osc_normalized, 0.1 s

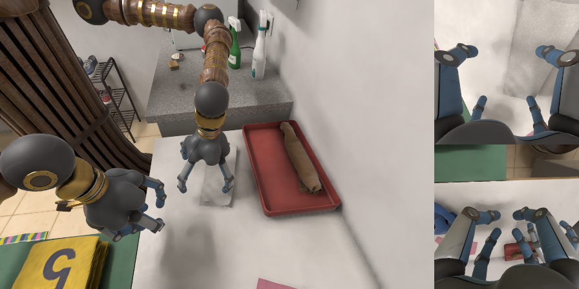R 576 -308 932, 18 21 -96, 32 91 26, 44, tips 0 -32 179, 32 0 179, 0 32 179, -32 0 179. L 640 -107 873, -14 -6 -99, 37 92 -11, 162, tips 0 91 178, 91 0 179, 0 -90 179, -91 0 179. Base. Camera 834 -444 1419, -26 62 -74, 94 33 -5

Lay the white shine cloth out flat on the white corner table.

[0.000, 0.000, 0.000, 0.000, 0.000, 0.000, 0.54, 0.000, 0.000, 0.000, 0.000, 0.000, 0.000, 0.000, 0.000, 0.000, 0.000, 0.000, 0.000, -0.009, -0.003, 0.000, 0.000, 0.000, 0.000, -0.66, 0.000, 0.000, 0.000, 0.000, 0.000, 0.000, 0.000, 0.000, 0.000, 0.000, 0.000, 0.000, 0.000, 0.000, 0.000]
